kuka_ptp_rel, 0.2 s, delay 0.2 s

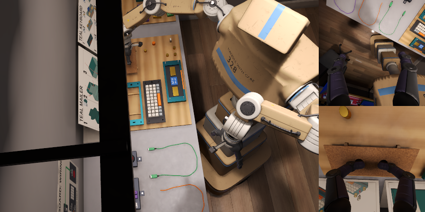R joints 62 57 -104 46 -51 13 24, 327 -596 27, -1 0 -100, 47 88 0, 28, tips 0 -24 130, 0 20 131. L joints 142 22 -112 100 -84 47 -109, 353 207 472, 0 0 -100, 0 -100 0, 126, tips 0 75 146, 0 -74 147. Torso joints 624. Base. Camera 721 395 1633, -21 -37 -91, -83 56 -3

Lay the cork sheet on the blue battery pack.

R: PTP_REL {A1 1.85, A2 6.46, A3 3.05, A4 15.78, A5 -3.36, A6 -7.19, A7 6.46}
R: GRIP(12.7)
